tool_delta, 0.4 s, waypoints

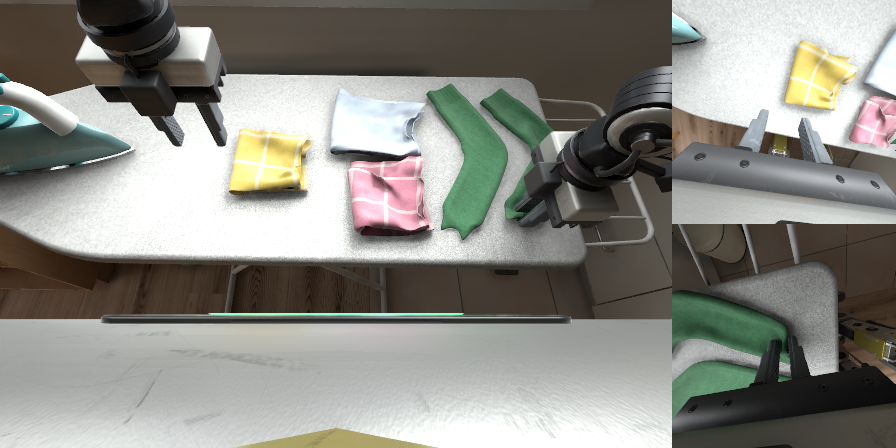R 287 432 210, 0 100 1, 0 1 -100, 14. L -169 312 260, 0 100 0, 100 0 0, 43. Base. Head 0 66. Camera 1325, 0 91 41, 100 0 0

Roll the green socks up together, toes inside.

R500497503499500500493 L500500500 B500500500
